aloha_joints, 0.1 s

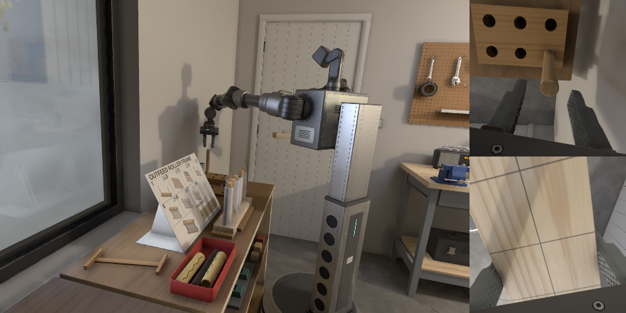R joints 119 38 -122 111 -69 16 -86, 501 -298 290, 0 0 -100, 91 -42 0, 85. L joints 97 13 -127 34 -74 33 54, 691 322 223, 0 0 -100, 86 51 0, 46. Torso joints 824. Camera -830 1192 545, 80 -57 -21, -57 -82 6
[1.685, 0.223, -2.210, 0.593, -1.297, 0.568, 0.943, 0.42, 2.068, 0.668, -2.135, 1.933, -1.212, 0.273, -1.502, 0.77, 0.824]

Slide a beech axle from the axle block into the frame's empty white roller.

[1.671, 0.224, -2.206, 0.589, -1.286, 0.560, 0.945, 0.42, 2.071, 0.667, -2.133, 1.934, -1.214, 0.276, -1.501, 0.68, 0.824]
